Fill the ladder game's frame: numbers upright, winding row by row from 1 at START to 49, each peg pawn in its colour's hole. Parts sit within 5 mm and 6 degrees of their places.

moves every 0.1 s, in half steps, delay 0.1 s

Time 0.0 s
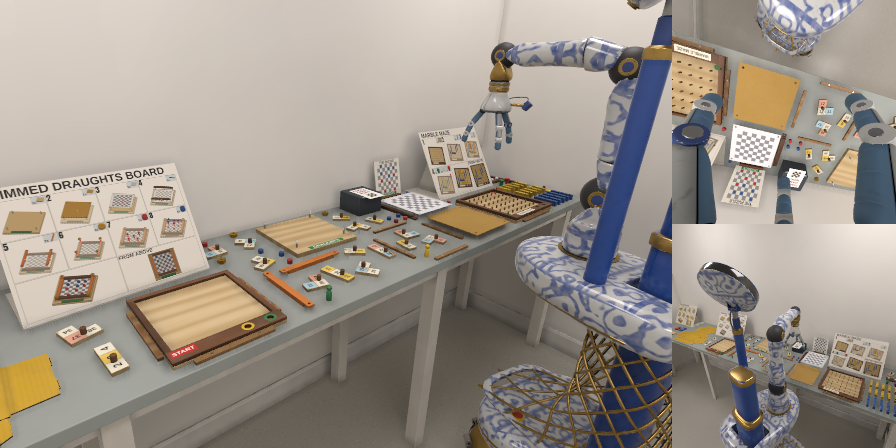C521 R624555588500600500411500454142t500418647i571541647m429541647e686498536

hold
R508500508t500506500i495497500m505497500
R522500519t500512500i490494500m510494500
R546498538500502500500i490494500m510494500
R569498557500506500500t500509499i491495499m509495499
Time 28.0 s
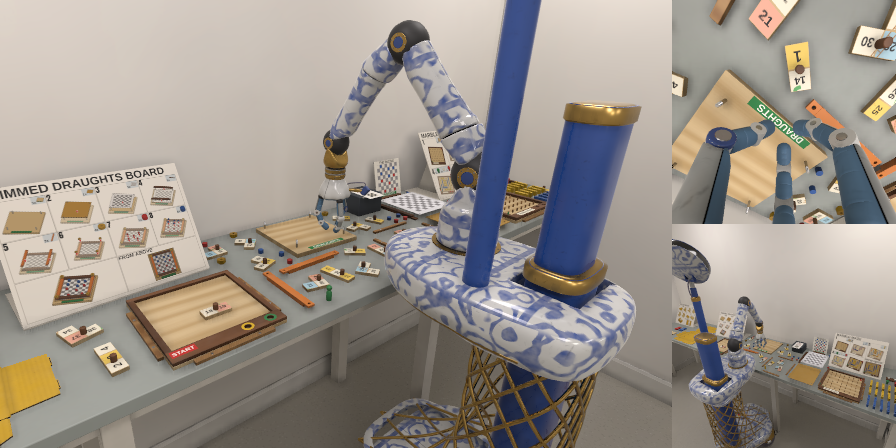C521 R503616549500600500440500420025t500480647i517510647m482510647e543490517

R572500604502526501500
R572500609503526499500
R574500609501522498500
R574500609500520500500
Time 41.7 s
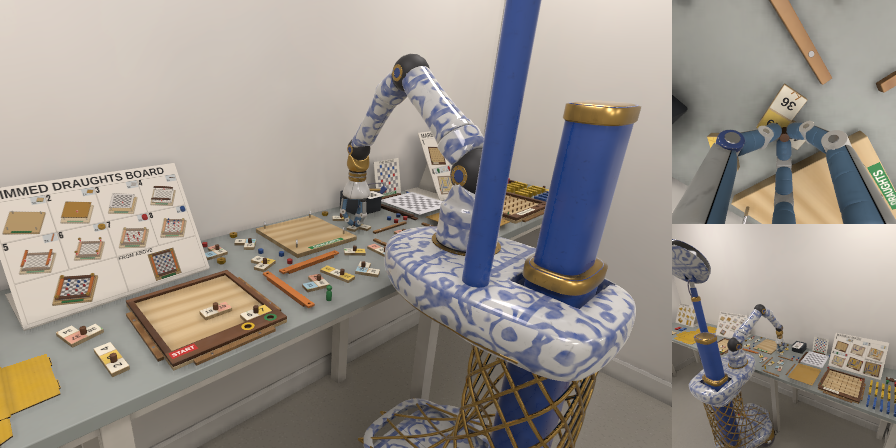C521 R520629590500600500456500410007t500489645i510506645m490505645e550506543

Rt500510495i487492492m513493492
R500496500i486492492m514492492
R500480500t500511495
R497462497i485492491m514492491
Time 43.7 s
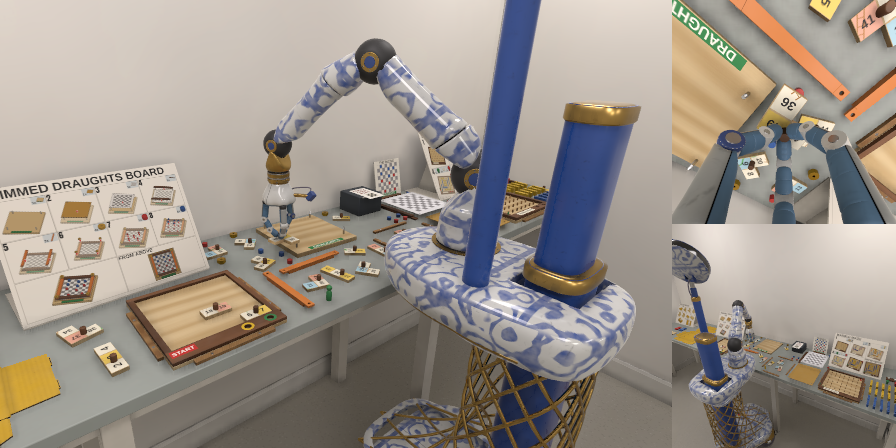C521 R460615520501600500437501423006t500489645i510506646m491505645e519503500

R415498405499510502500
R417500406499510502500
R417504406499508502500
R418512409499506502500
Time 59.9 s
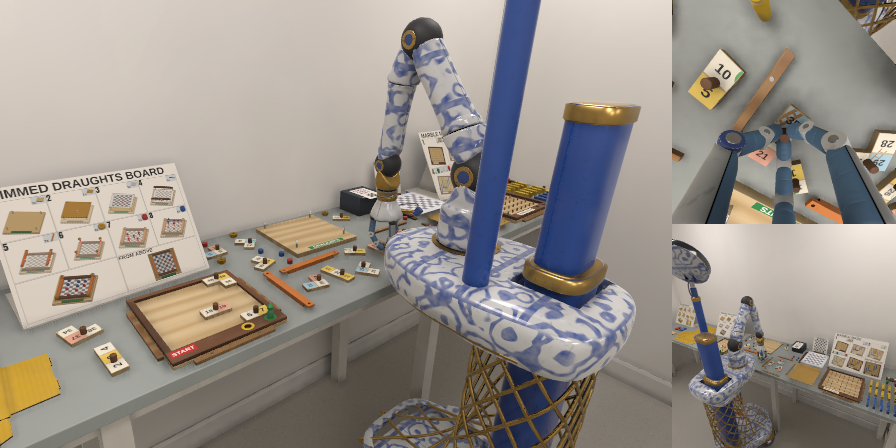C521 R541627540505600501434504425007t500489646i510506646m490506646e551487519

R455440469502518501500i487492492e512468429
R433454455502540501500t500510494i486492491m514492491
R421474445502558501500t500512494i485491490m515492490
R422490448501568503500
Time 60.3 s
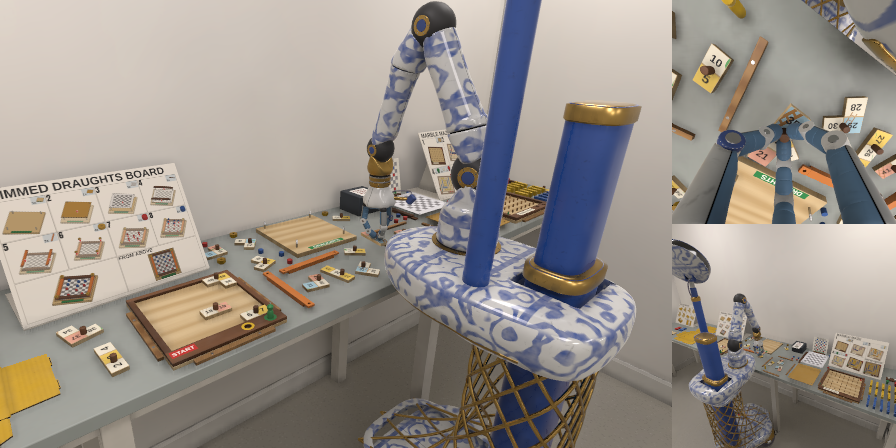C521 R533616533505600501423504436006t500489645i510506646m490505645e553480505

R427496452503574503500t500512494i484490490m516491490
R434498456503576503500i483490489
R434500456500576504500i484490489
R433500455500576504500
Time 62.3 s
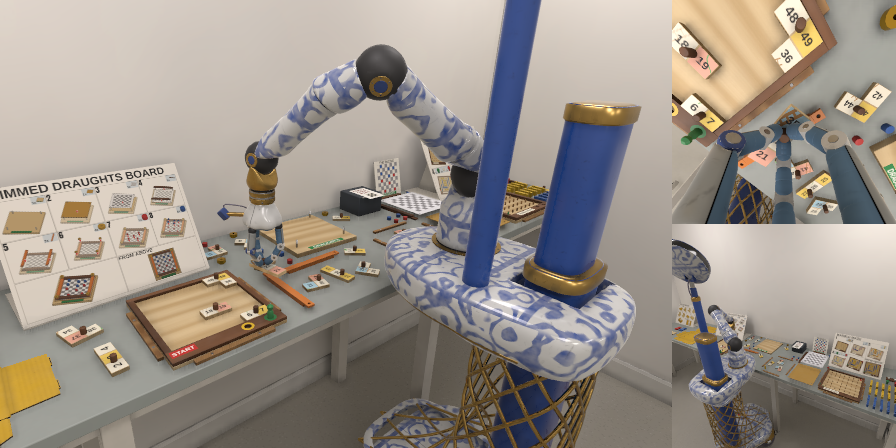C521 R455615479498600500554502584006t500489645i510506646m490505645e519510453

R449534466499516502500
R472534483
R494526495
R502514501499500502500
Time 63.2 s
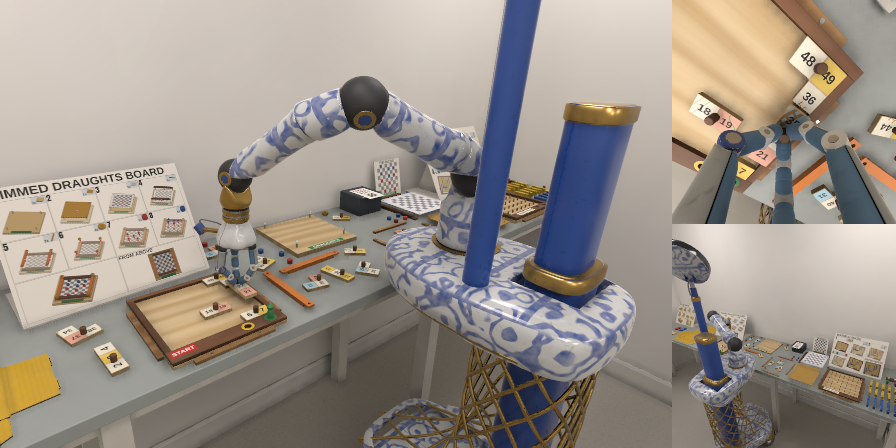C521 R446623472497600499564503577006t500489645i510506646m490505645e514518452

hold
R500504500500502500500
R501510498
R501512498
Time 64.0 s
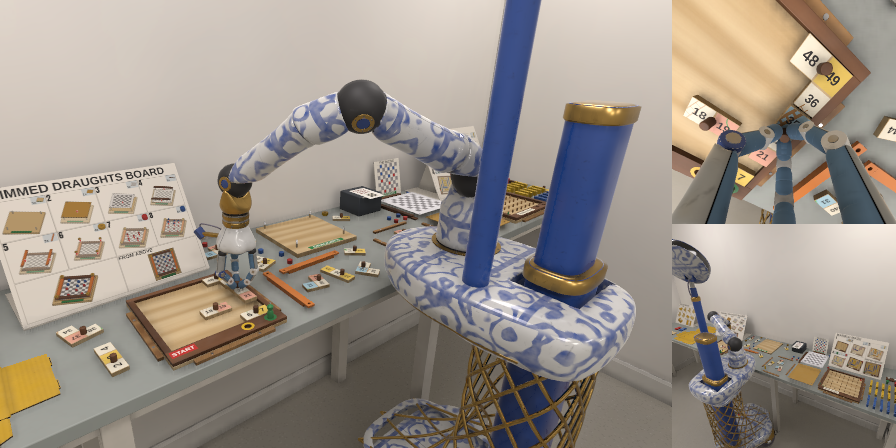C521 R446626472497600499565503576006t500489645i510506646m490506645e513520452

R501506503
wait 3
Rt500506497i493495496m507496496
Rt500501500i499500500m501500500
Rt500499500i501500500m499500500
Rt500498500i501501500m499501500
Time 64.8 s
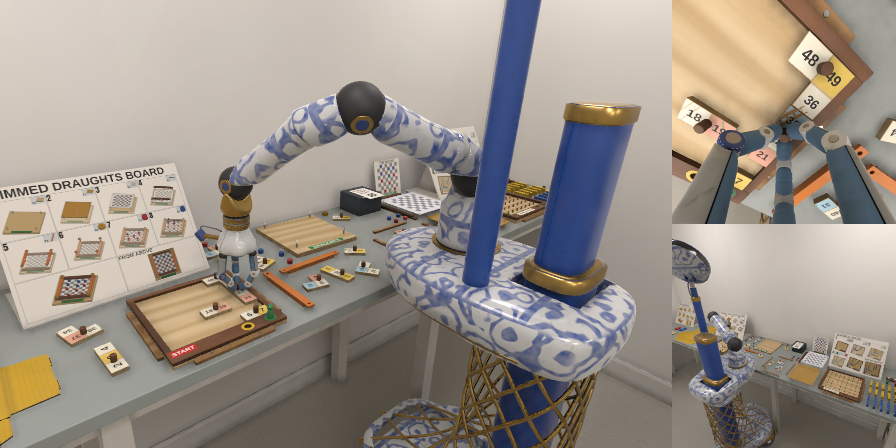C521 R446627472497600499565503576009t500488646i511506646m489506646e513520452

Rt500498500i502501500m498501500
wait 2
Rt500499499m499501500
R500490500t500494499i505503500m495503500
R500474500t500494500i507504500m493504500
R507458514t500495501i505503500m495503501
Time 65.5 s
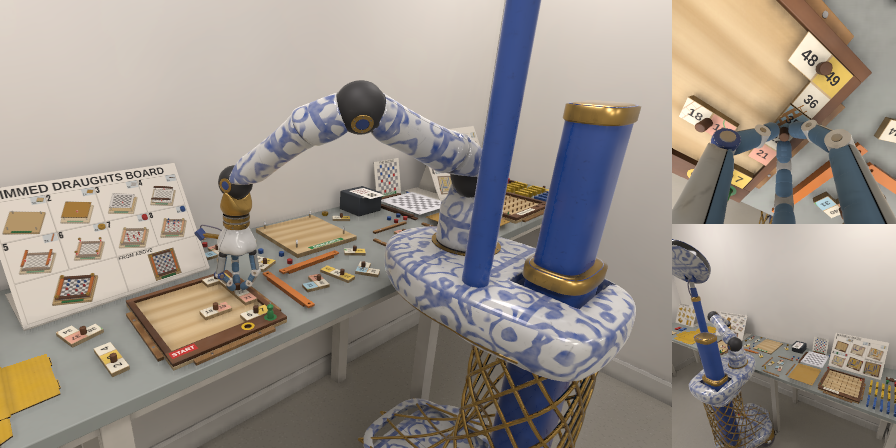C521 R446626472497600499565503576016t500484645i514508646m486508645e513520452

R519454537e515466511
R532460565t500499501i500500501e514462524
R544474592e509462539
R554486609499498497500e504468550
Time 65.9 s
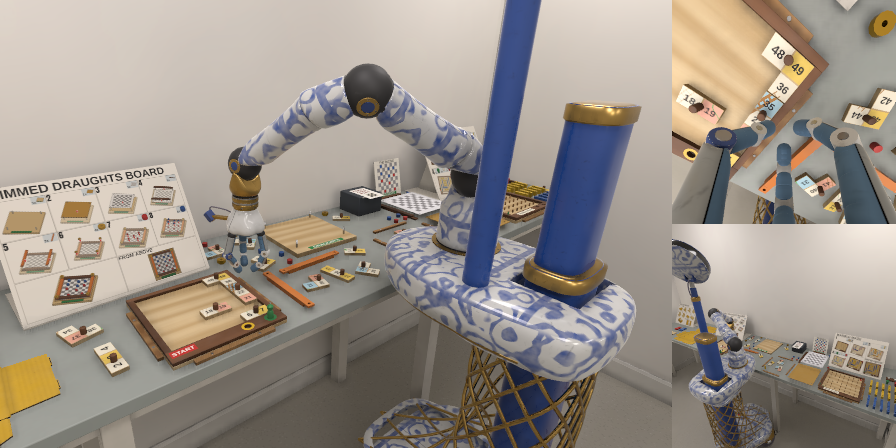C521 R452617486496600499565503576025t500480646i518510647m482510646e516511457

R556496615
R555500612501496498500
R557500613
R557500613501496498500
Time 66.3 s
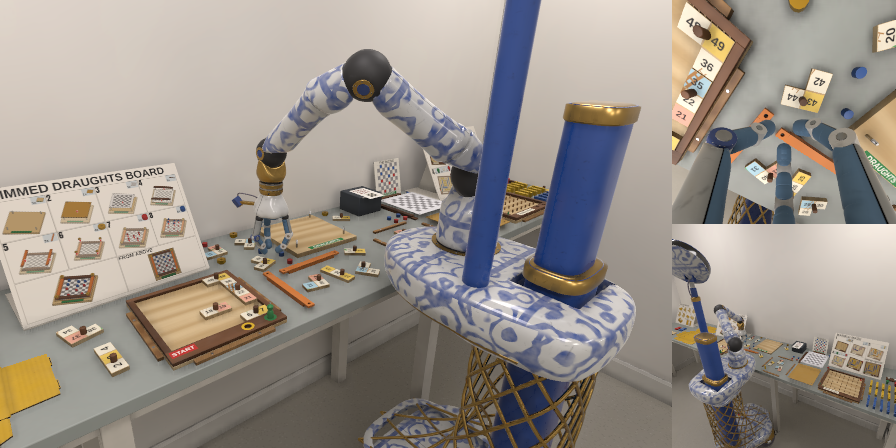C521 R464616510497600499563503578024t500480647i518510647m482510646e516505470

R557500613501496498500
R553500611501496498500e496498559
R553498611503496499500
R556500610503496499500
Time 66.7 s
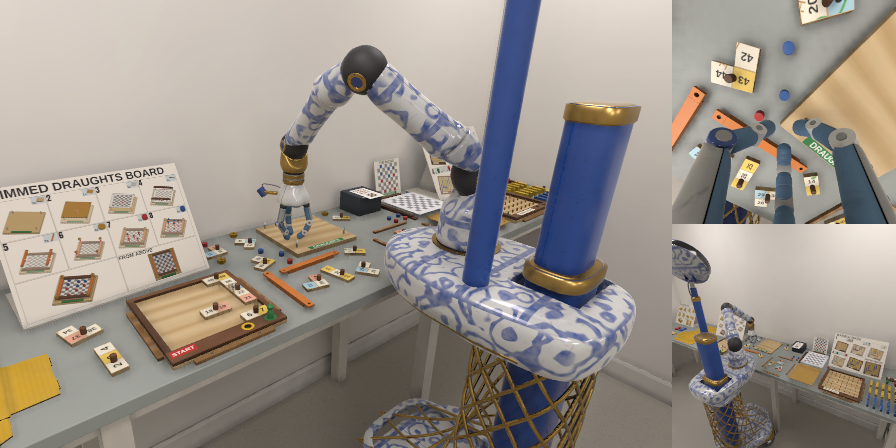C521 R474616532498600499561502579024t500480647i518510647m482510646e516504481

R559500614501496498500
R555500612
R553500611501498498500
R555500612501496498500
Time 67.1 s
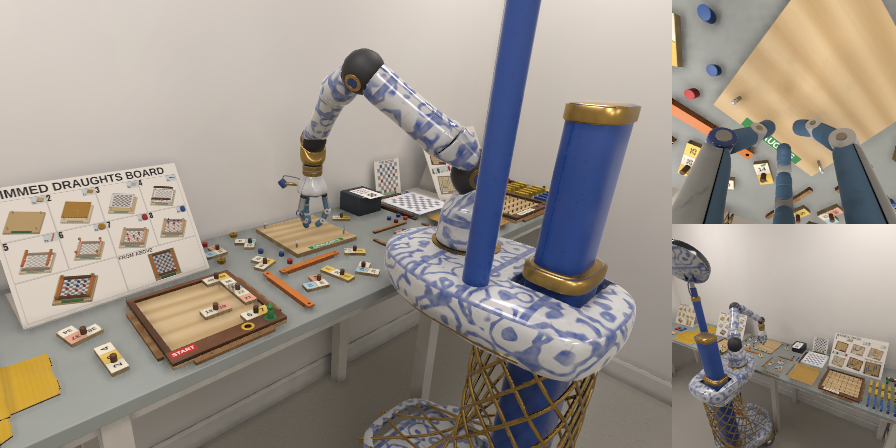C521 R486616557499600499559502581024t500480647i518510647m482510646e516505497

R555498612503496499500
R555500612503496499500e510530572
R555500612
R554500609501498498500
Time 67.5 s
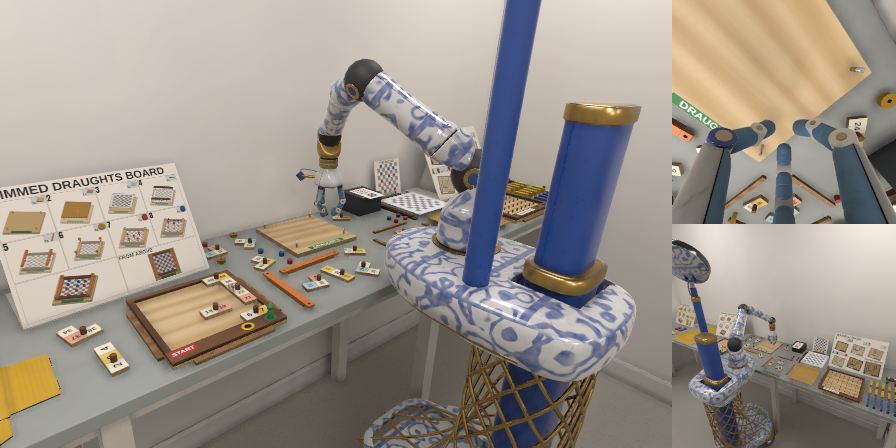C521 R498616585500600499556501583024t500480647i518510647m482510646e519513518

R554502609
R549506601502498501500
R541508584
R529512557
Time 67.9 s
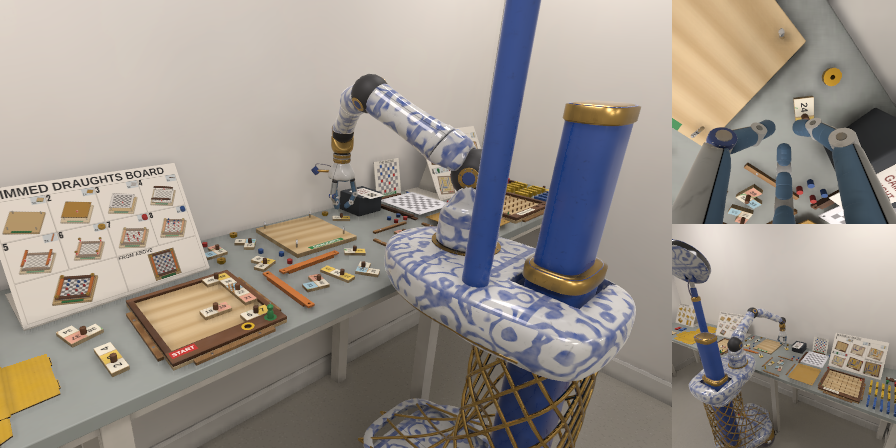C521 R508617604500600499555500583024t500480647i518510647m482510646e523519531

R513518525
R503516508
hold
hold
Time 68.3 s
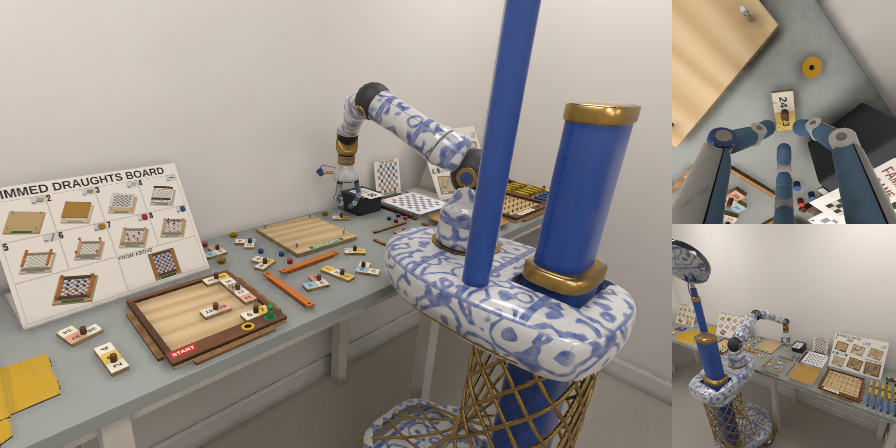C521 R510620610500600500555500583024t500480647i518510647m482510646e526524538

hold
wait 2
R491502500
R484508502
R487524501
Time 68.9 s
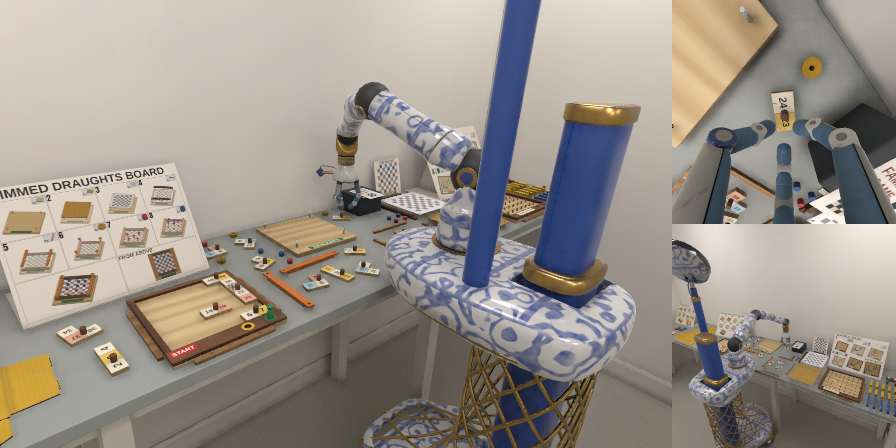C521 R510621610500600500555500583024t500480647i518510647m482510646e526525538

R496536500t500503500i497499500m502499500
R500536500t500505500i495497500m507496500
R500524500t500505500m506497500
R501514498t500505500i495497500
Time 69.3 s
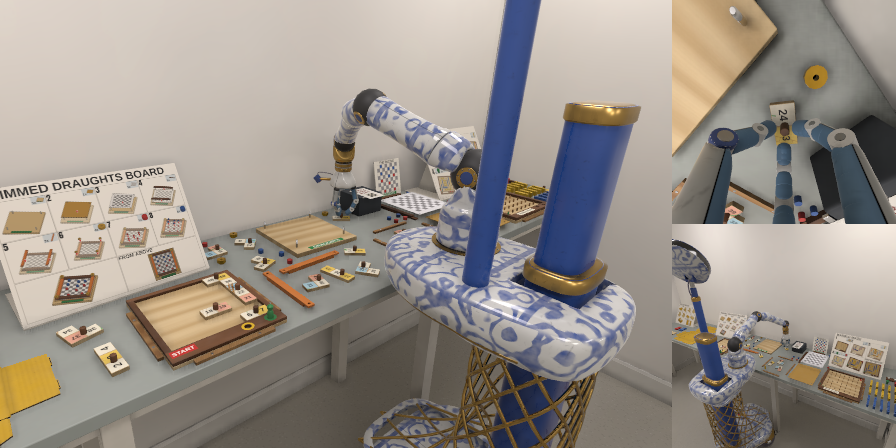C521 R508628610500600500555500583018t500483647i515509647m485509647e525529539

R500504500t500505500i495497500m504498500
Rt500506497i492495496m507496496
Rt500502500i498499500m501499500
Rt500504498i495497497m504497497
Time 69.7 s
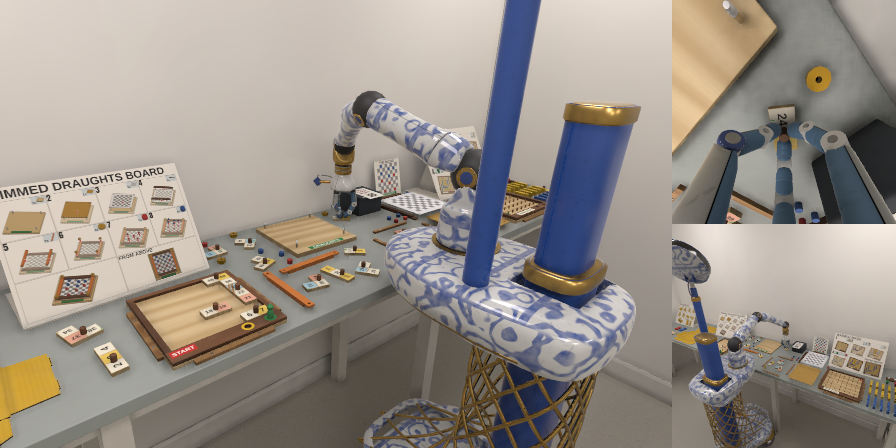C521 R508629610500600500555500583008t500488646i510506647m489506646e525530539

Rt500507497i490495495m509495496
Rt500512494i485491491m514492492
Rt500510495i486492492
R500496500i487493492m512493493
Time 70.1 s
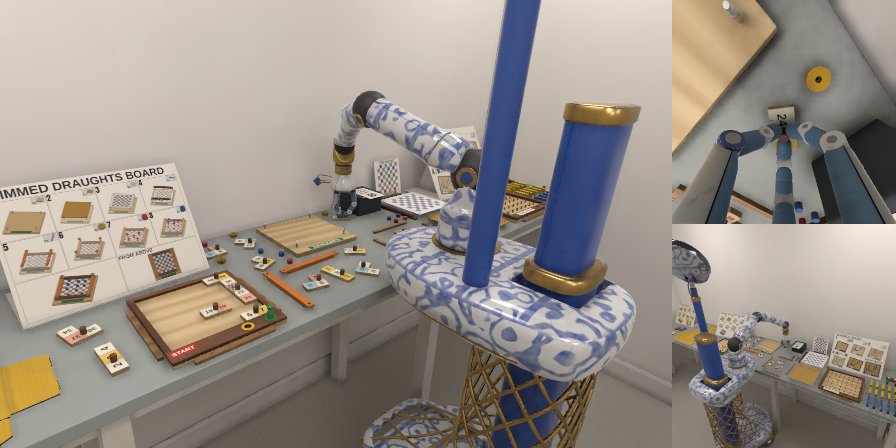C521 R508629610500600500555500583007t500489646i510505646m490506646e525530539

R500480500t500509496i488494493m511494494
R498462495t500508496i489494494e495482487
R490448474m510494494
R474442449500498500500
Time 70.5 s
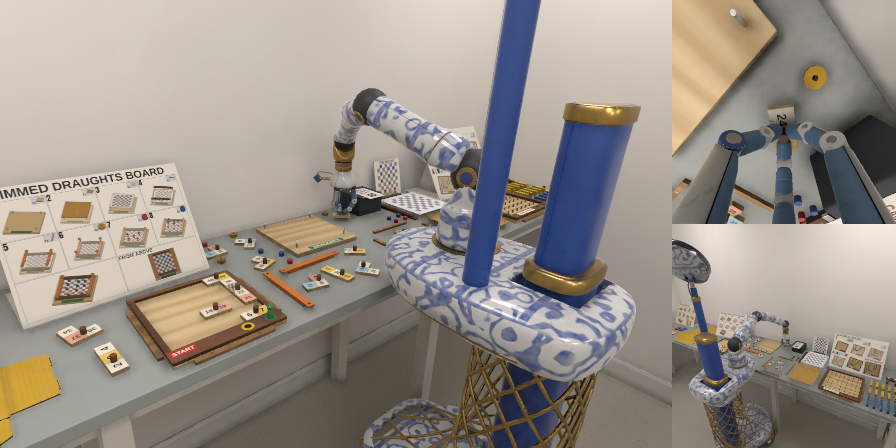C521 R508625610500600500555500583007t500489646i510505646m490506646e524527538

R460456419500494500500t500507496i490494494
R450474397499492497500m509495495
R447490389499488497500i490495494
R445496388498484499500t500508496m510494494
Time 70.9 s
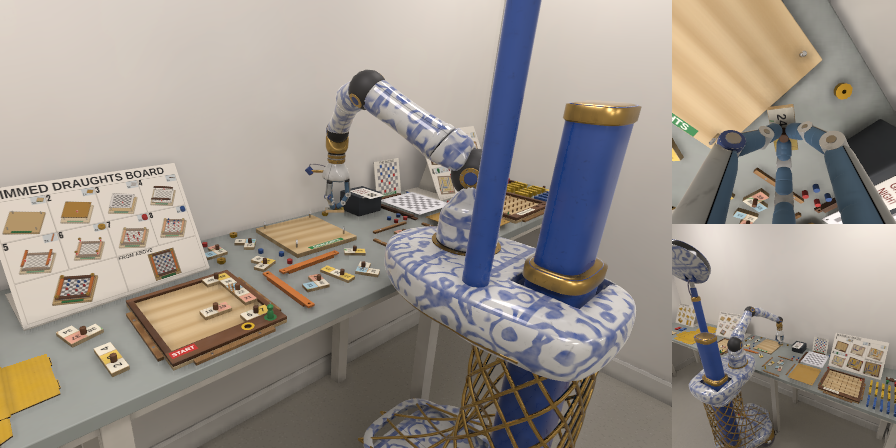C521 R500616593500600501552500585007t500489646i510505646m490506646e520515524

R446498386498484499500t500509496i488494493m511494494
R444500385498484499500e485474421
R442500384498482499500e487478422
R444500385498482499500m512493493e493480427
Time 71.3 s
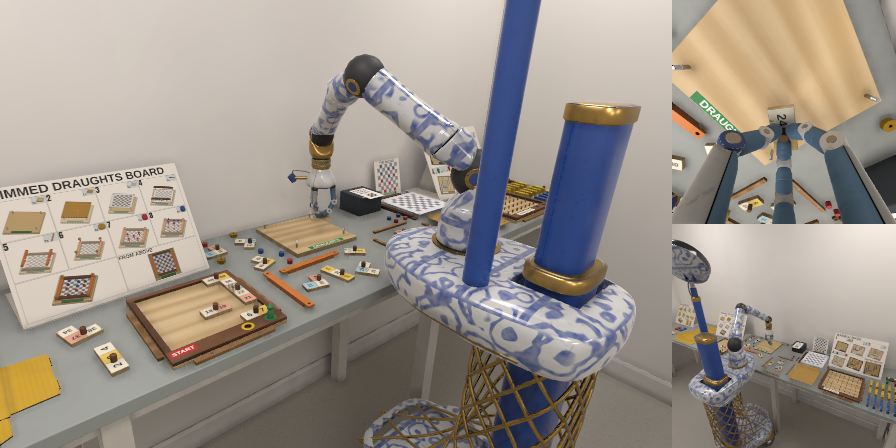C521 R489615569500600501542499591007t500489646i510505646m490506646e517508507

R446500386499482502500m511493494e498484431
R445500388499482502500m511494494
R444498385498482499500t500508496i489494494m510494494
R444498385498482499500
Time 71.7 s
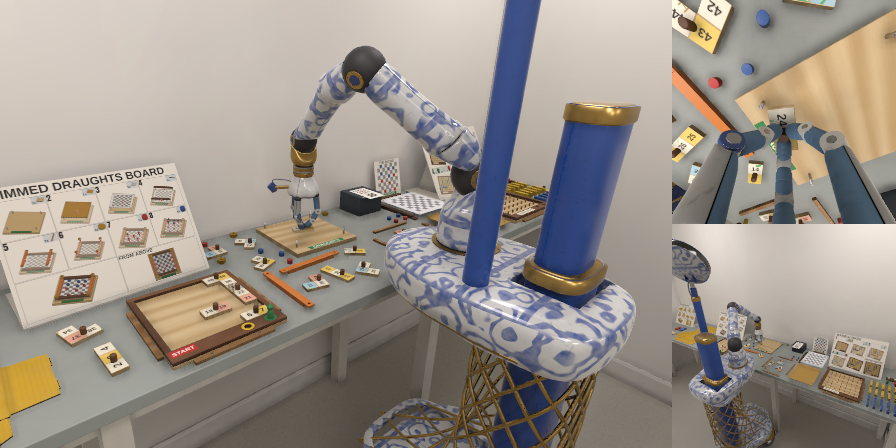C521 R476615540500600500527500596007t500489646i510505646m490506646e517504488

R444500385500482500500
R444500385500482500500
R445500388499482502500
R447500389497482501500e497514444
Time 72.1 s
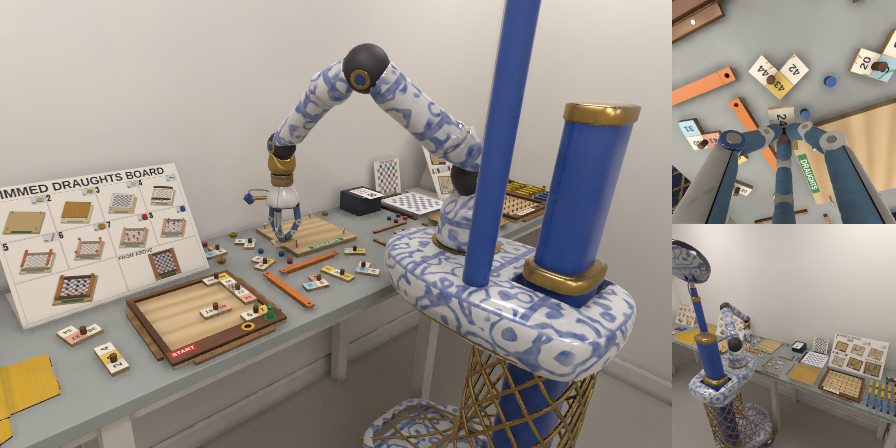C521 R466615518500600501515499599007t500489646i510505646m490506646e517504478

R445498388498482499500
R442498384500482500500
R443500387499484502500
R444502385499486502500
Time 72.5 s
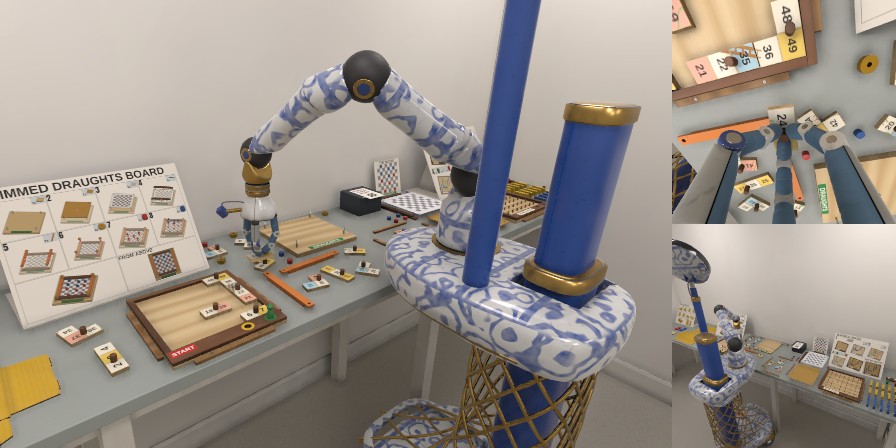C521 R454615494500600500502500600007t500489646i510505646m490506646e516508466

R447506389499488502500
R449510394499492502500
R460522419499496502500
R473534447
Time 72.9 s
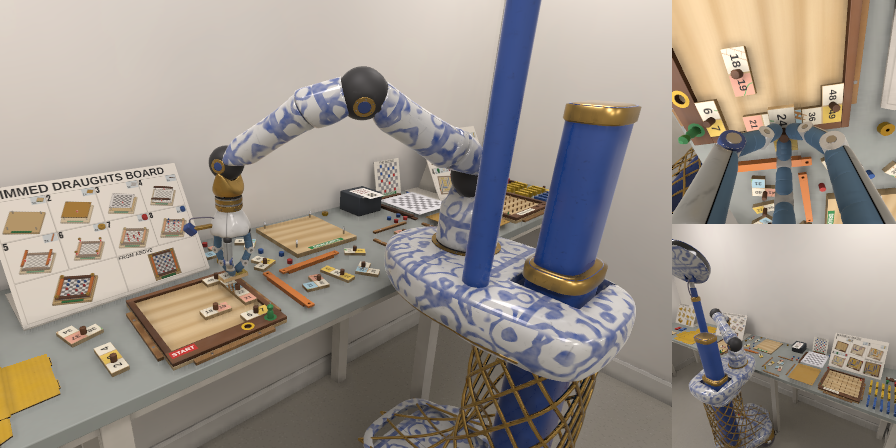C521 R442617467500600501493499600007t500489646i510505646m490506646e513518455

R486534472
R497526492
R499514502
hold
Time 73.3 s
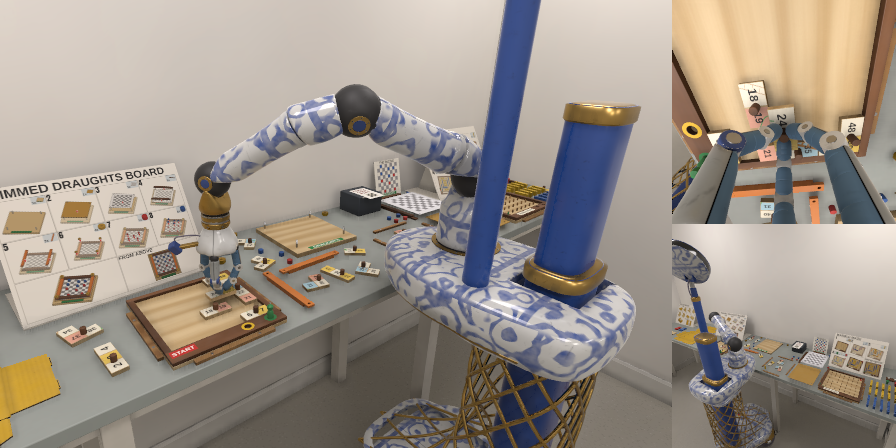C521 R439623461499600500493500600007t500489646i510505646m490506646e511522454

hold
hold
R502500501
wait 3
R502502501
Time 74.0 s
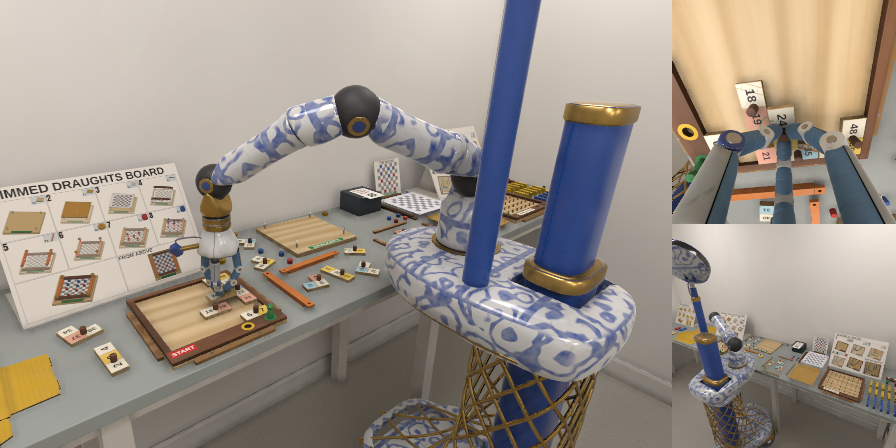C521 R439624462499600500493500600007t500489646i510505646m490506646e511522454

R503504499
R503508499
R500510500
R500510500
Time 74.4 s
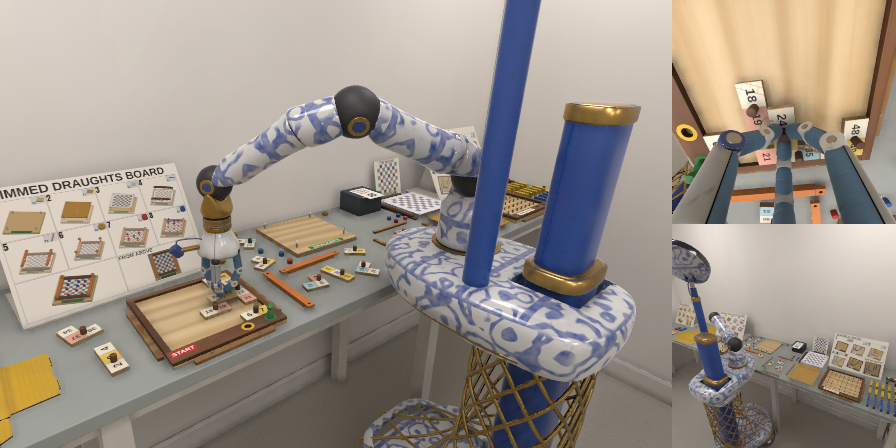C521 R440625461499600500493500600007t500489646i510505646m490506646e511523454

R503510499
R503508499
R500504500
R500502500
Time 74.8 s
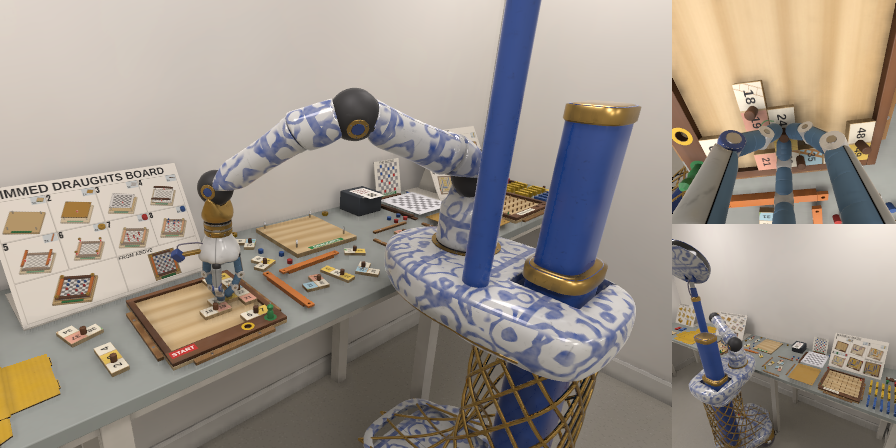C521 R440627461499600500493500600007t500489646i510505646m490506646e510523454

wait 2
Rt500504498i495497497m505497497
Rt500499500i499500500m501500500
Ri501500500m499500500
Rt500498500i501501500m499501500
Rt500498500i502501500m498501500
Rt500497500i502501500m498501500
Ri503502500m498501500
hold
R500490500t500494500i507504500m495503500
R500472500t500493500i505503500e504490495
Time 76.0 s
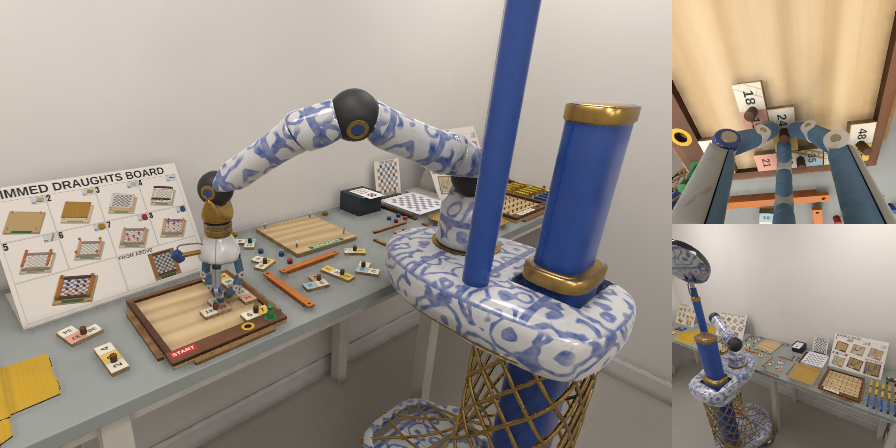C521 R440627461499600500493500600014t500485646i513507646m487508646e510524454

R509446509t500495500e517468497
R524422524501496498500t500499500
R547424547501490498500
R569444570500482500500
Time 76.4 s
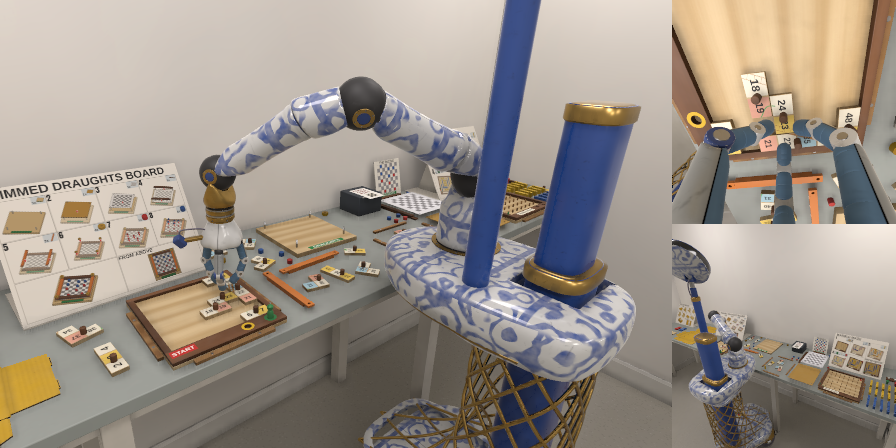C521 R442617463499600500492500600025t500479646i518510646m483510646e514516454

R585470584501476498500
R589486590501470498500
R591496591501464498500
R592500589501462498500e533454548
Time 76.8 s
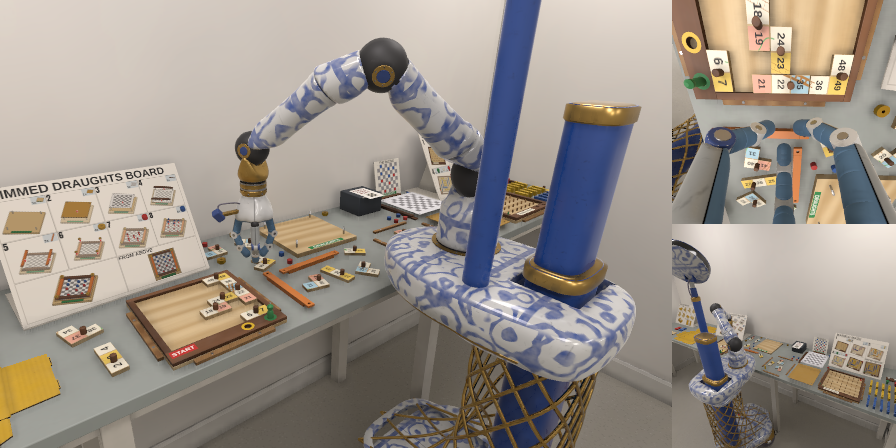C521 R461608483499600500472500596025t500480646i518510646m482510646e526497465

R594500590502462496500
R593500592502462496500
R593500592501462498500
R591500591501462498500
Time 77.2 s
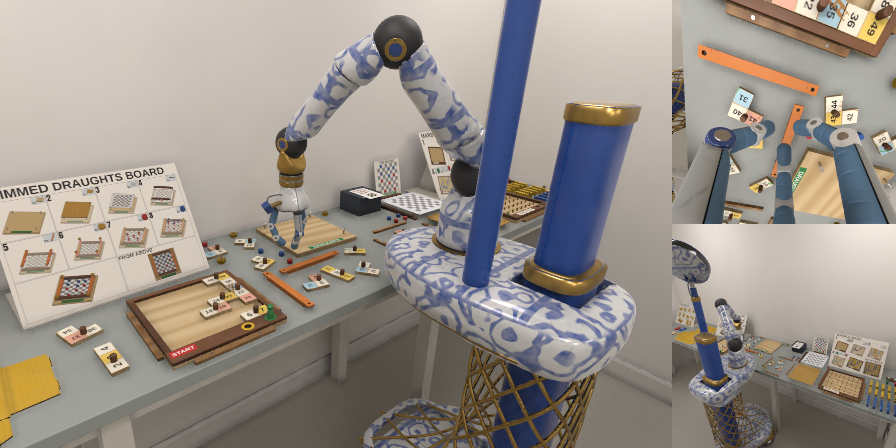C521 R478609500499600500449500586025t500480646i518510646m482510646e531490474

R590500588501462498500
R591500591501462498500
R591500591501462498500
R591500591501462498500e528488550
